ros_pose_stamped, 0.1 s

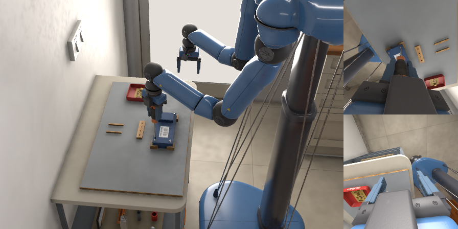R 312 -453 102, 0 0 -100, -100 8 0, 86. L 461 -11 196, 0 0 -100, 77 -63 0, 33. Base. Camera 376 1392 1468, 1 -74 -67, -100 -1 0
right_pose: {position: {x: 0.3120, y: -0.4533, z: 0.1015}, orientation: {x: -0.677, y: 0.736, z: 0.001, w: 0.000}}
right_gripper: {position: 0.0863}
left_pose: {position: {x: 0.4613, y: -0.0113, z: 0.1962}, orientation: {x: 0.904, y: 0.428, z: -0.002, w: 0.001}}
left_gripper: {position: 0.0326}
base: {forward: 0.0000, left: 0.0000, turn_left: 0.000}

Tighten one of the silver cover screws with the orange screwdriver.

right_pose: {position: {x: 0.3121, y: -0.4534, z: 0.1018}, orientation: {x: -0.677, y: 0.736, z: 0.001, w: 0.001}}
left_pose: {position: {x: 0.4615, y: -0.0112, z: 0.1945}, orientation: {x: 0.808, y: 0.589, z: -0.002, w: 0.001}}
left_gripper: {position: 0.0000}
base: {forward: 0.0002, left: -0.0001, turn_left: 0.000}
